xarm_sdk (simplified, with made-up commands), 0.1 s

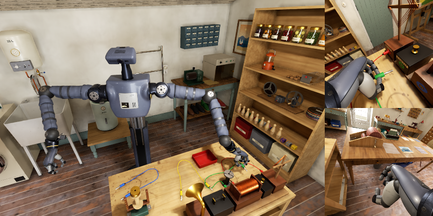R 440 -400 1002, 10 35 -93, 97 -26 0, 14, tips 17 26 106, 18 67 108, 6 44 74, -10 40 66, -21 39 60. L 394 730 913, 34 8 -94, 24 -97 1, 2, tips 18 -34 106, 18 -57 108, 7 -45 63, -10 -43 56, -22 -42 51. Base. Camera 1118 235 1798, -86 -1 -50, 2 100 -4
right.set_servo_cartesian([439.7, -400.1, 1002.3, 179.7, -21.0, 75.2])
right.set_gripper_position(124)
right.move_thumb(17.2, 26.4, 106.2)
right.move_index(17.6, 67.2, 107.8)
right.move_middle(6.2, 43.5, 74.3)
right.move_ring(-9.8, 40.5, 66.0)
right.move_little(-21.5, 39.1, 59.7)
left.set_servo_cartesian([393.7, 729.7, 912.8, 179.6, -20.3, 14.0])
left.set_gripper_position(16)
left.move_thumb(18.0, -34.2, 105.8)
left.move_index(18.5, -56.9, 107.6)
left.move_middle(6.6, -45.1, 62.7)
left.move_ring(-9.7, -42.9, 55.9)
left.move_little(-22.1, -42.0, 50.8)
base.move(0.0, 0.0, 0.0)

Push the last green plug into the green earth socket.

right.set_servo_cartesian([439.9, -400.4, 1002.1, 179.7, -21.0, 75.2])
right.set_gripper_position(126)
right.move_index(17.6, 67.7, 107.1)
right.move_middle(6.2, 43.6, 74.4)
right.move_ring(-9.8, 40.5, 66.5)
right.move_little(-21.3, 39.1, 59.8)
left.set_servo_cartesian([408.4, 743.7, 896.6, 180.1, -20.1, 18.3])
left.set_gripper_position(2)
left.move_thumb(20.0, -48.2, 97.8)
left.move_index(21.5, -42.9, 98.5)
left.move_ring(-9.8, -43.1, 55.8)
left.move_little(-21.5, -41.2, 51.2)
